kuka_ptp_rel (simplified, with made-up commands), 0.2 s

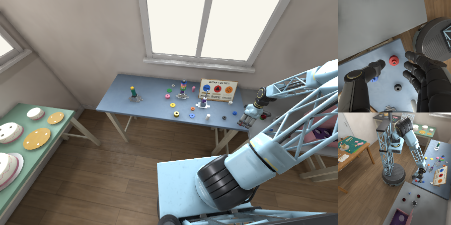R joints 69 46 28 111 -37 35 -154, 468 -436 856, -4 3 -100, -75 66 5, 50, tips 0 -37 176, 30 35 178, 0 36 178, -30 36 178. Torso joints 545. Base. Camera 13 195 1687, 58 -7 -81, -11 -99 0

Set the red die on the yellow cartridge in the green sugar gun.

PTP_REL {A1 -0.73, A2 0.82, A3 -0.63, A4 -0.14, A5 -0.51, A6 -0.73, A7 0.67}
GRIP(49.5)
